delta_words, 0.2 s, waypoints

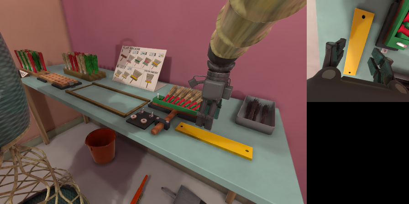R 199 275 424, 0 100 1, 59 0 80, 72. Base. Camera 355, 1 45 89, 100 -2 0

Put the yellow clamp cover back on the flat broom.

R down 3 near 5 ccw 3 B500500499
